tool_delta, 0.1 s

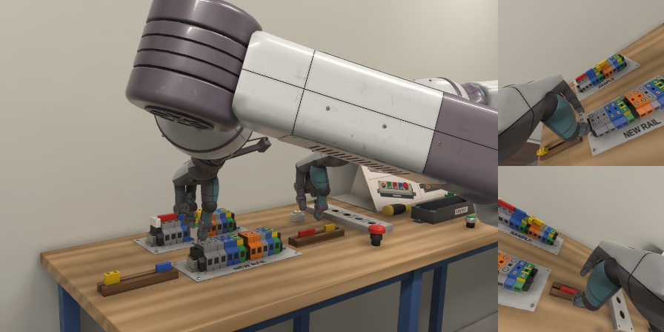R 153 365 1281, -4 100 7, -44 -8 90, 27, tips 21 25 153, 22 91 155, 9 54 93. L -104 359 1097, -2 100 2, 62 3 -78, 12, tips 22 -33 153, 25 -76 155, 9 -56 79. Camera 451, 0 20 98, 100 -2 0

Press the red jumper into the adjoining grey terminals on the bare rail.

R500500500500500500501t500500500i500500500m500500500 L500500499500500500488t502482495i502517494m500500500
